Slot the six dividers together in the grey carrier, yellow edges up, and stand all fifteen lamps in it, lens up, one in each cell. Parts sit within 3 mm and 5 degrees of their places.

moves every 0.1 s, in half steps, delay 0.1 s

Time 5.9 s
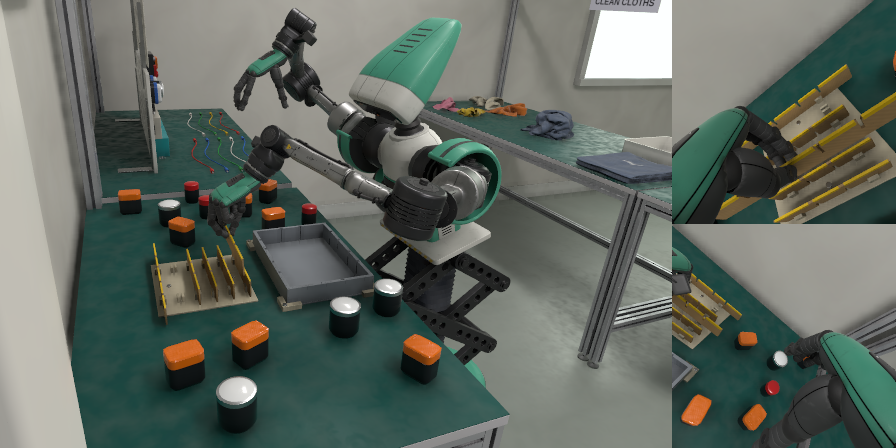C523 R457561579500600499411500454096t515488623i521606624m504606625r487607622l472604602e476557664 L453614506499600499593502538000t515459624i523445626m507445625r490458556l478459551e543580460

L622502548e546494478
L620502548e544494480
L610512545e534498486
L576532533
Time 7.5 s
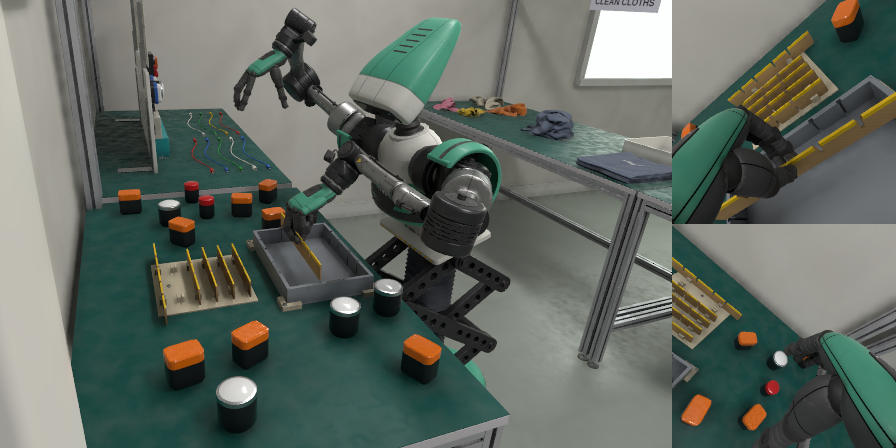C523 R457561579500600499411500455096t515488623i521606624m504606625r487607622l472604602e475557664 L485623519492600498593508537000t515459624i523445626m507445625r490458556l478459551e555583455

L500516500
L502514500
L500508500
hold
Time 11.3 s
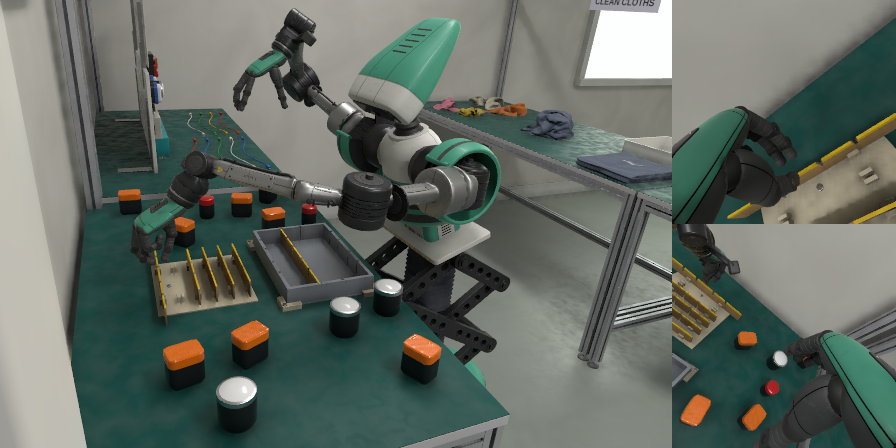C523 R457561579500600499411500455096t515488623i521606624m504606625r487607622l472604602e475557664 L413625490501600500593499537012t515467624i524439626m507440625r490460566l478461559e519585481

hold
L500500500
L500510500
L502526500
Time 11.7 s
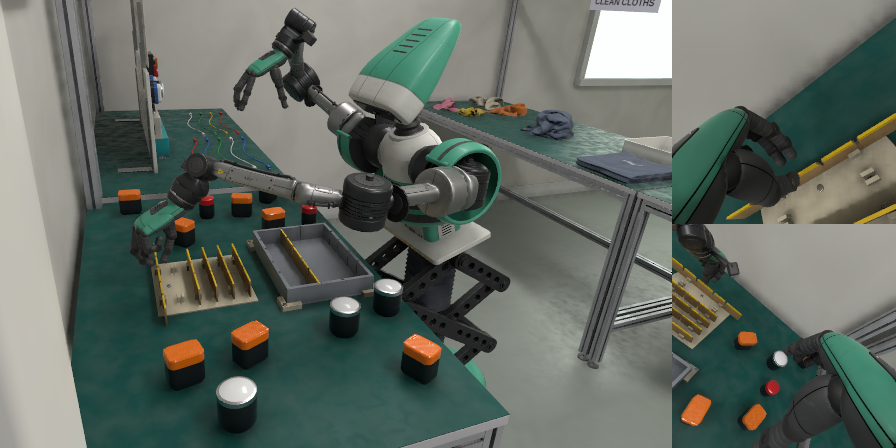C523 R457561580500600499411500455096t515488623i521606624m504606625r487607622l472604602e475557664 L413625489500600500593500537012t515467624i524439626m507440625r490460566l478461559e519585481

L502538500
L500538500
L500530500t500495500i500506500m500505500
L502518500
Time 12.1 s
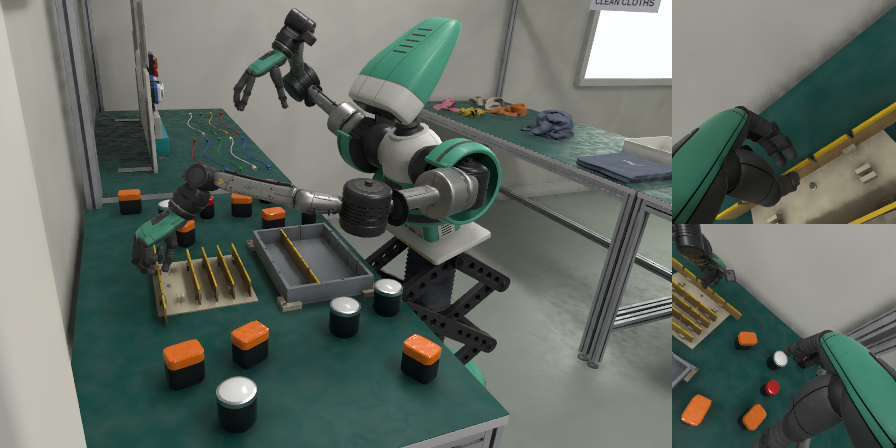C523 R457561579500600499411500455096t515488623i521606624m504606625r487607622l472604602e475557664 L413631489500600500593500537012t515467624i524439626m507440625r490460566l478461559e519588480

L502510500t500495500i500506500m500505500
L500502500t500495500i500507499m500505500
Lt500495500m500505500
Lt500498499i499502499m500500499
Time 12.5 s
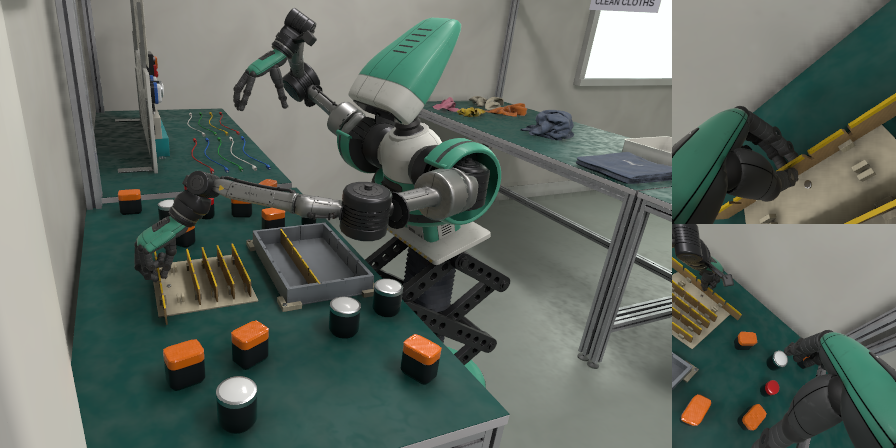C523 R457561579500600499411500455096t515488623i521606624m504606625r487607622l472604602e475557664 L413634489500600500593500538001t515462625i524446626m507445625r490460566l478461559e519590480

Lt501493497i499502499m499501499r500500499l501499499
Lt501488495i498504498m499503497r500500497l501500497
L500494500i499506498m499505498
L500484500r500500497l501500497
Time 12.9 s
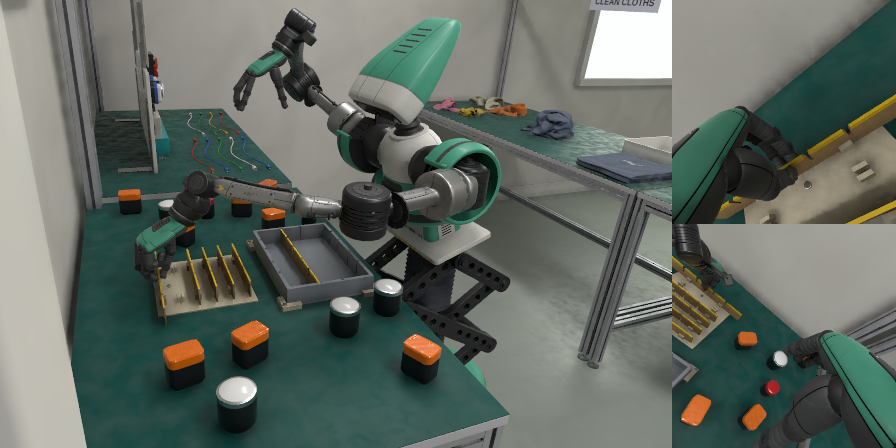C523 R457561579500600499411500455096t515488623i521606624m504606625r487607622l472604602e475557664 L413634489500600500593500538000t515460624i524446626m506446625r490460564l479461558e519589480

L500470500i498507498m500505498r500500497l501499497
L502456500e500474500
L502446500r500500497l500500498
L500440500r500499497l500500498
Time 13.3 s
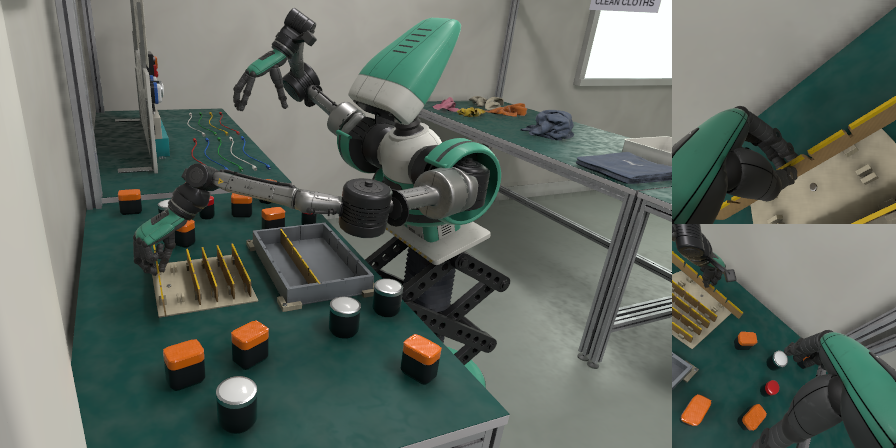C523 R457561579500600499411500455096t515488623i521606624m504606625r487607622l472604602e475557664 L413629489500600500593500538000t515460624i523447626m506446625r490460561l479460555e519587481

L503440503500504500500
L513440505500512500500
L530452511500532500500r500499498l500499499
L553474519500554500500
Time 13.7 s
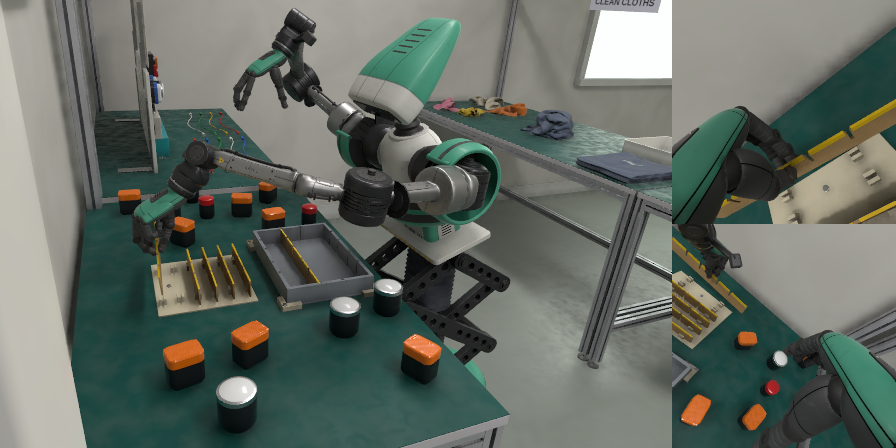C523 R457561580500600499411500455096t515488623i521606624m504606625r487607622l472604602e475557664 L414617490500600499594500534000t515460624i523447626m506446625r490459558l479460553e519582480

L568494527500572498500e558516438
L575500529502578499500r499499499l500499499e555520443
L575498530502580499500e548522456
L575502530502580499500e539526466
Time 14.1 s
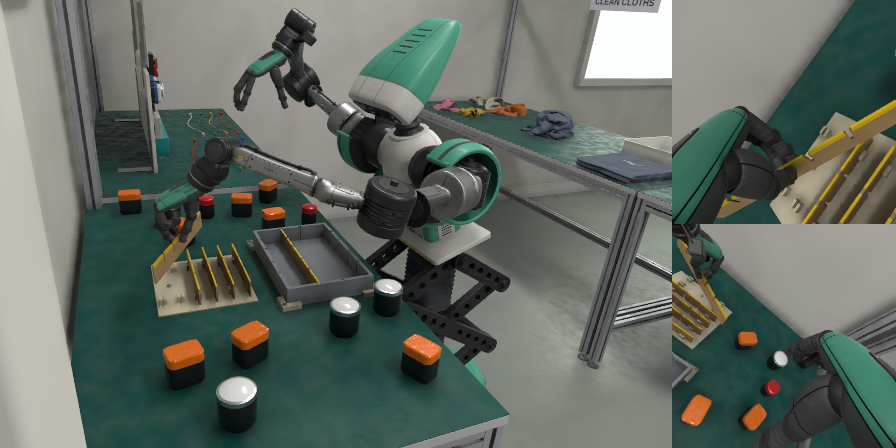C523 R457561579500600499411500455096t515488623i521606624m504606625r487607622l472604602e475558664 L427614495500600499599500485000t515460624i523447626m506446625r490458557l478459551e532585467

L573500530502580499500
L575502530502580499500
L575500530500580498500
L575500530500580498500
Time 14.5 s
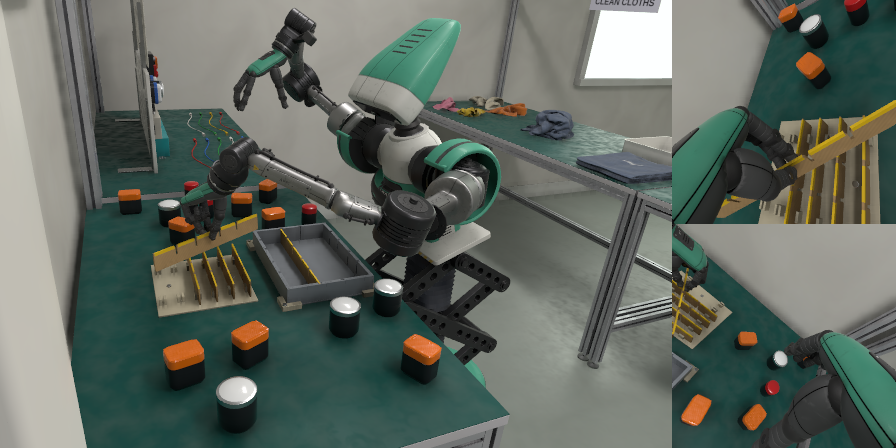C523 R457561579500600499411500455096t515488623i521606624m504606625r487607622l472604602e475557664 L440614501499600499580500441000t515460624i523447626m506446625r490458556l478458551e536589464

L573500532500580498500e502512499
L573500530502580499500e500508502
L573500530502580499500e495508505
L575500530500580498500e492508506
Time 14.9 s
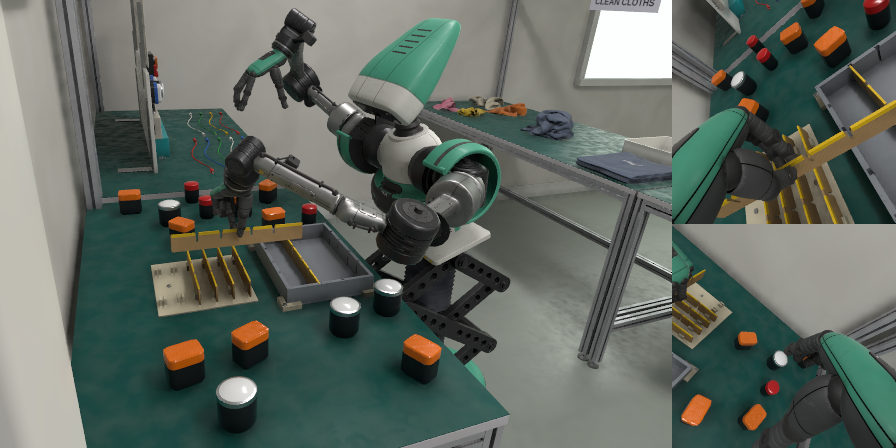C523 R457561579500600499411500454096t515488623i521606624m504606625r487607622l472604602e476557664 L457614507499600500531500405000t515460624i523447626m506446625r490458556l478458551e538592463

L574502532501580496500e487508509
L573500532501580496500
L574500532500580498500
L575500530499580498500e487506509
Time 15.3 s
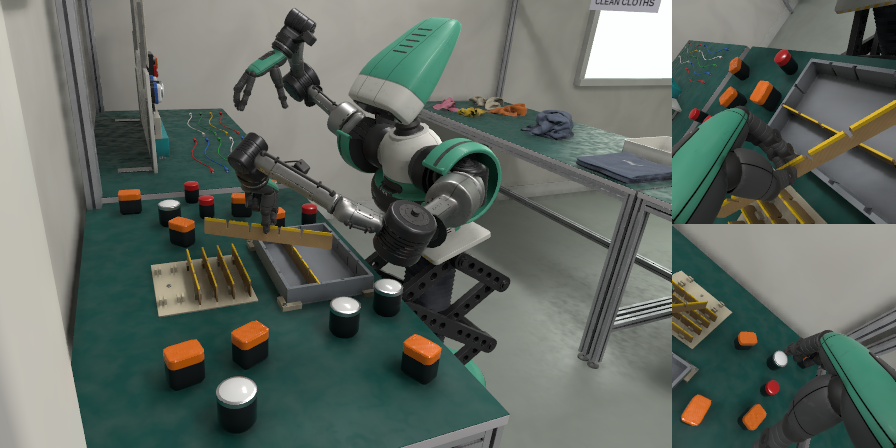C523 R457561579500600499411500455096t515488623i521606624m504606625r487607622l472604602e476557664 L470614513499600500484500401000t515460624i523447626m506446625r490458556l478458551e536593464

L575500530499580498500e490482506
L573500530500580498500e493460502
L575500530500580498500e498448501
L575502530500578498500e497446503
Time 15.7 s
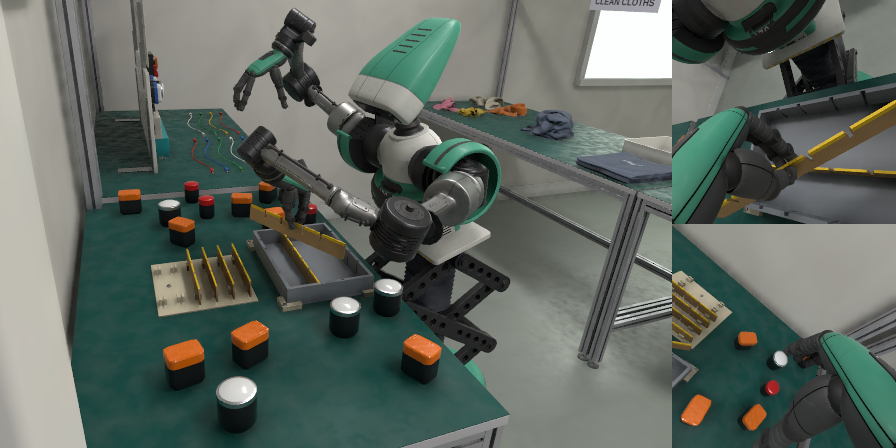C523 R457561579500600499411500455096t515488623i521606624m504606625r487607622l472604602e475557664 L484614518499600500434499425000t515460624i523447626m506446625r490458556l478458551e535590465

L562516525500566498500e499452504
L539542516499542498500e500480502
L519548507499520498500e500504500
L508530502500506498500e498510500
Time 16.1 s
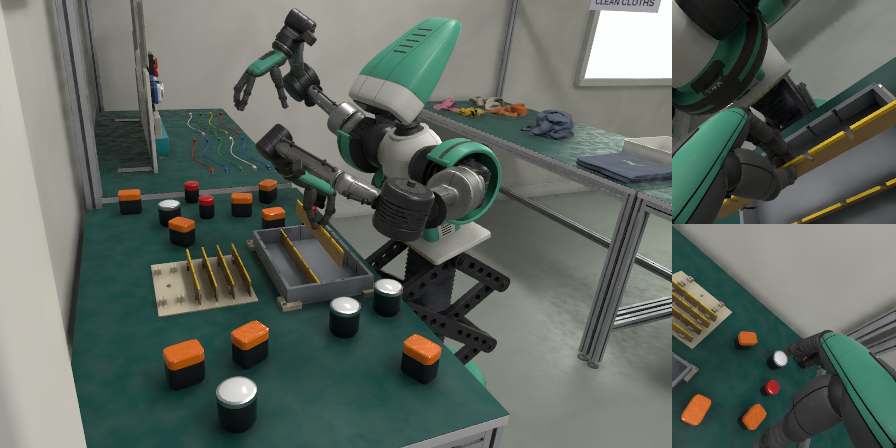C523 R457561580500600499411500455096t515488623i521606624m504606625r487607622l472604602e475557664 L496617523499600500408499460000t515460624i523447626m506446625r490458556l478458551e535582465

L502508500
hold
hold
hold
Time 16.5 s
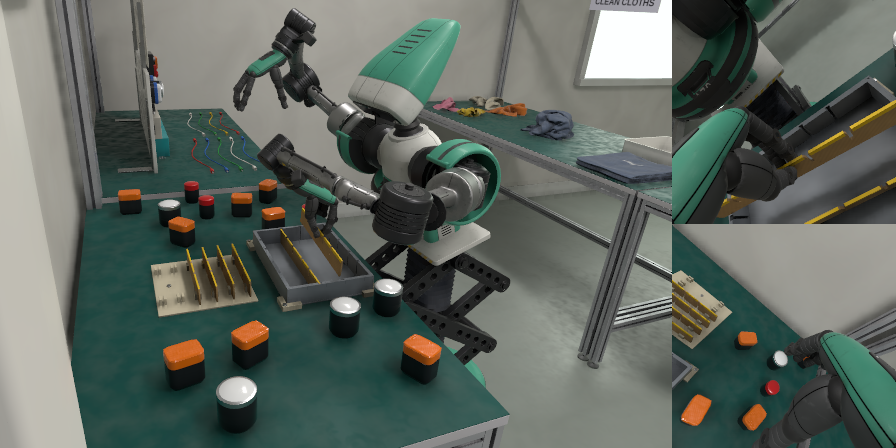C523 R457561579500600499411500455096t515488623i521606624m504606625r487607622l472604602e475558664 L497621524499600500407499463000t515460624i523447626m506446625r490458556l478458551e535583465

hold
L497504503502496490500
L494508507504494483500
L494510507504494484500
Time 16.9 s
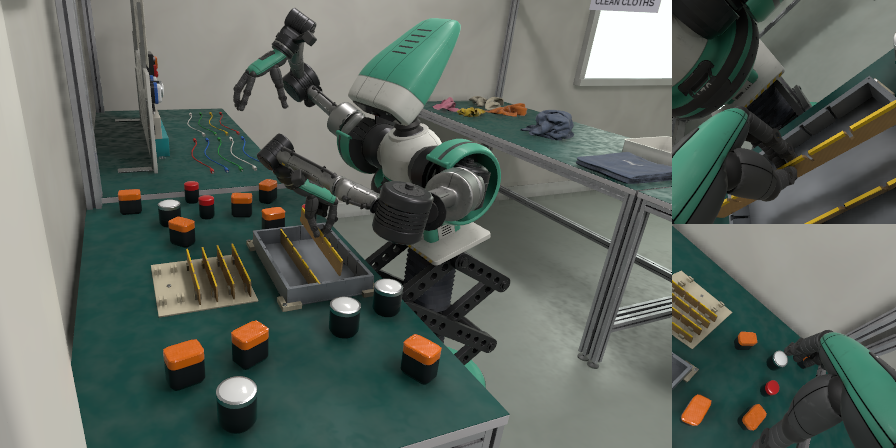C523 R457561579500600499411500455096t515488623i521606624m504606625r487607622l472604602e475557664 L497621524501600500408501462000t515460624i523447626m506446625r490458556l478458551e534583466

L498510501
L502510500
L502512500
L502514500
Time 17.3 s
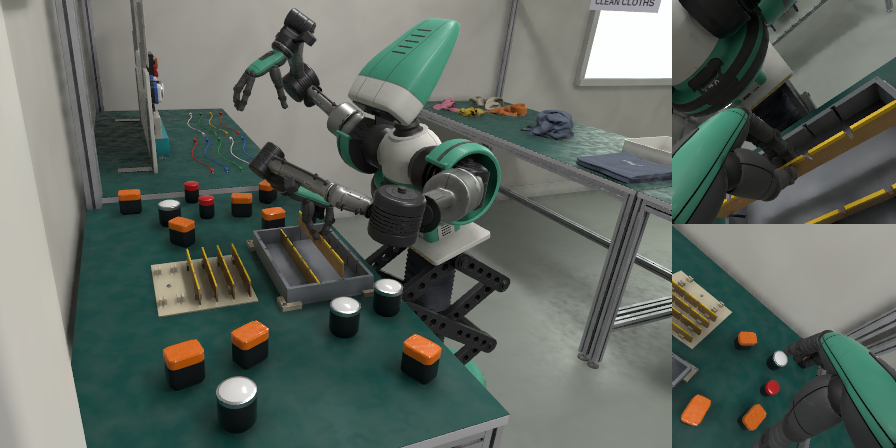C523 R457561579500600499411500455096t515488623i521606624m504606625r487607622l472604602e475557664 L497624525508600502409509459000t515460624i523447626m506446625r490458556l478458551e533586467

L500516500
hold
L500504500
hold
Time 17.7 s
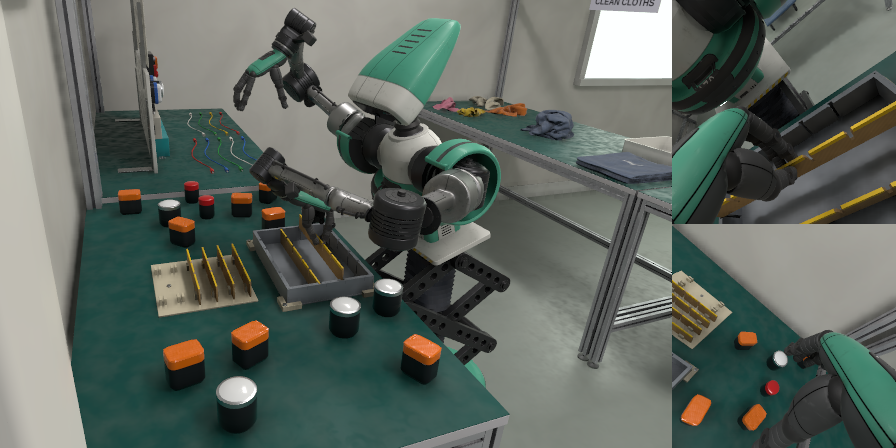C523 R457561579500600499411500455096t515488623i521606624m504606625r487607622l472604602e475557664 L497626525508600502409508460000t515460624i523447626m506446625r490458556l478458551e533587466

hold
L500514500498500500500
L500530500
L500536500499498498500e500510502
L500532500t500493498i499505498m500503499r500499499
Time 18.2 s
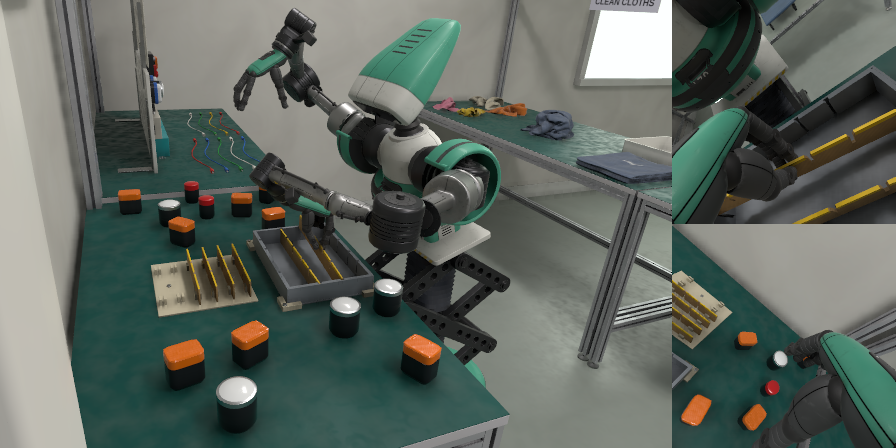C523 R457561579500600499411500455096t515488623i521606624m504606625r487607622l472604602e475557664 L497630524509600502409508459000t515460624i523447626m506446625r490458556l478458551e533588467

L500520500t500497499i500502499m500501499r500499500
L502514500t500501500i500499500m500500499r500501500
Lt500501500i500498500m500499500r500501500
L500500500t500502500i500498500m500498500
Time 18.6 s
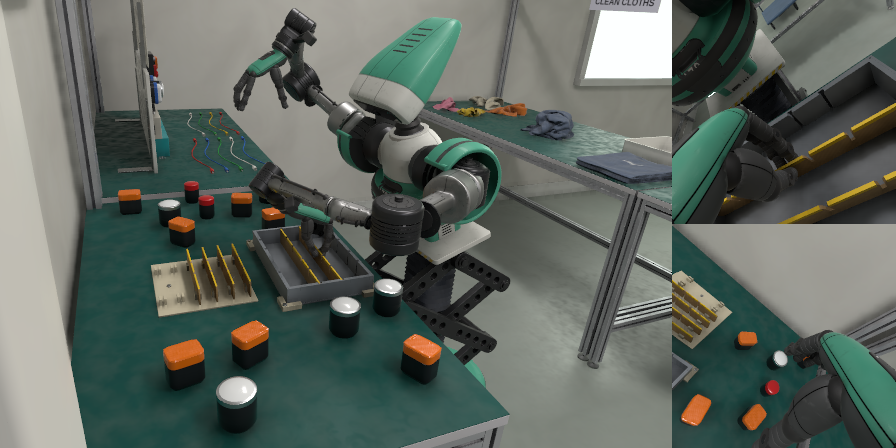C523 R457561580500600499411500455096t515488623i521606624m504606625r487607622l472604602e476557664 L497634524509600501409509459001t515462624i523446626m507446625r490458556l478458551e533590467

L500488500t500502500i500497500m500497500
L500478500t500505500i500494500m500495500r500500501l500501501
L500462500t501504500i500494500r500501504
L500450500i500496500l501502505
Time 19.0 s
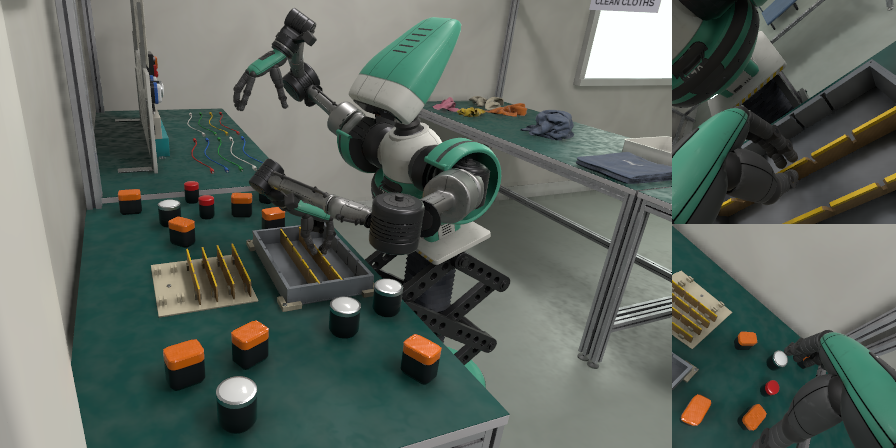C523 R457561579500600499411500455096t515488623i521606624m504606625r487607622l472604602e476557664 L497632524509600501409509459008t514465624i523442626m507441625r490459557l478459552e533589467

L496438499500496500500r500501507l501501504e500470500
L491438496500486500500l501502504e502468499
L472456487500462502500r500500504l501501503e513480491
L453480480500438502500r500500502e522492485
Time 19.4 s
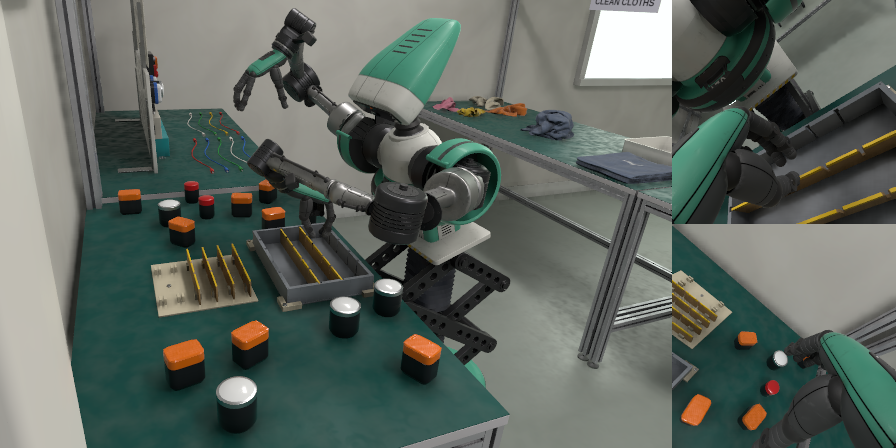C523 R457561580500600499411500455096t515488623i521606624m504606625r487607622l472604602e475557664 L495620524509600502412509453012t515467624i523439626m507440625r490460564l479461556e533584467

L443496474498426501500r500500502l500500502e527496482
L443500474498422501500e529498480
L443502474497422503500e532500479
L442500476499422504500l500499501e534498479
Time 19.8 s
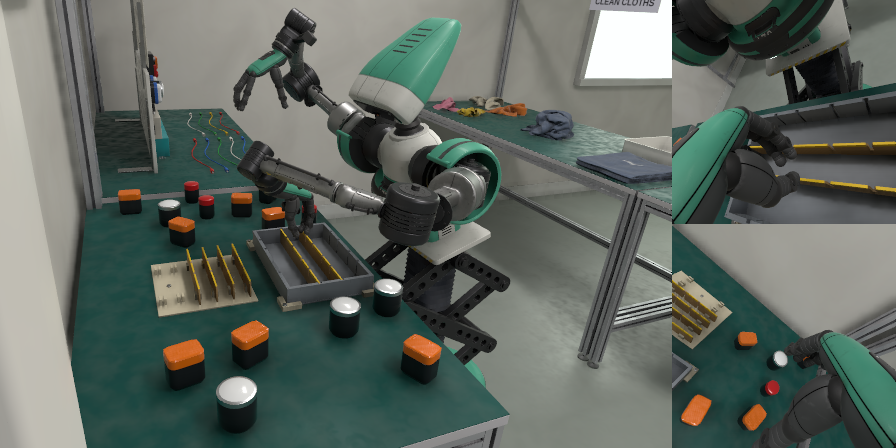C523 R457561579500600499411500455096t515488623i521606624m504606625r487607622l472604602e475557664 L482619518506600505452507412012t515467624i523439626m507440625r490460566l479462559e539583462

L442500476499422504500e531498481
L443500474498422501500e531496483
L443502474498422501500e530492485
L442500476498422501500
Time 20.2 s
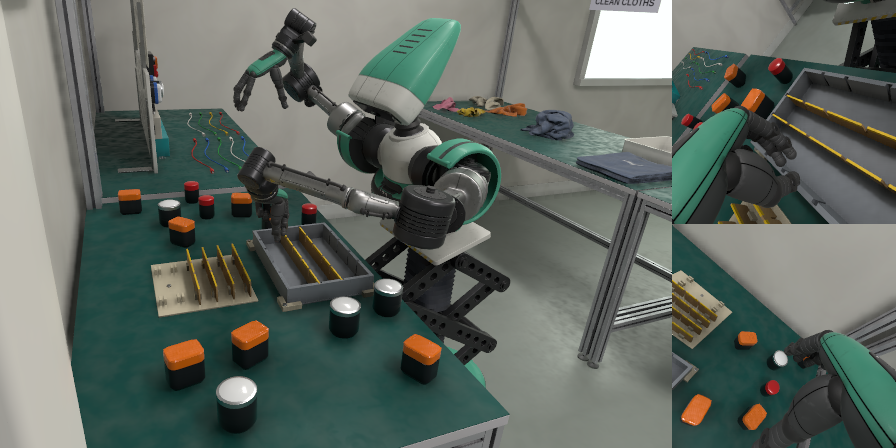C523 R457561579500600499411500455096t515488623i521606624m504606625r487607622l472604602e475557664 L470619513502600506504505400012t515467624i523439626m507440625r490460566l478461560e545582459

L444500478497422503500
L444502476496422501500
L442500476496422501500e515478496
L442500476496422501500e510468500
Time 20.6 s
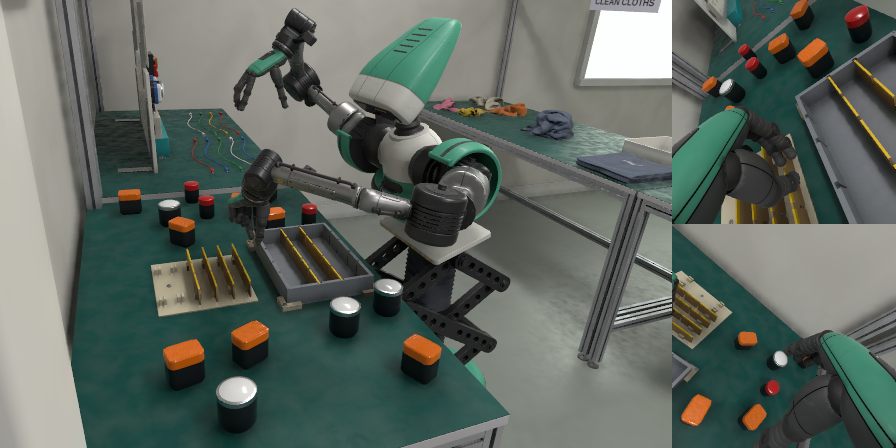C523 R457561579500600499411500455096t515488623i521606624m504606625r487607622l472604602e475557664 L459619508500600504555503417012t515467624i523439626m507440625r490460566l478461560e548579458

L442500478498422501500e503464505
L442498478498422501500
L442502478496422499500
L442500478496422499500
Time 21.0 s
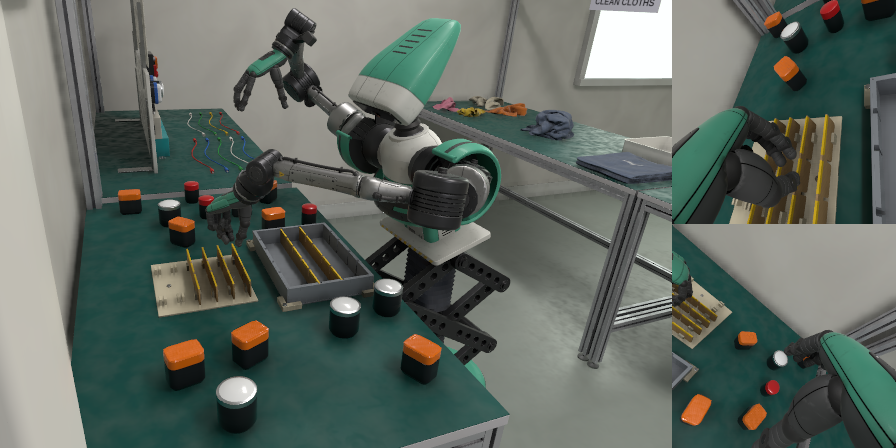C523 R457561580500600499411500455096t515488623i521606624m504606625r487607622l472604602e475558664 L448619504499600503587502451012t515467624i523439626m507440625r490460566l478461560e548574459

L442500478496422499500
L442500476496422499500e457456541
L442500478496422499500e447458551
L444504478496424499500e439472555
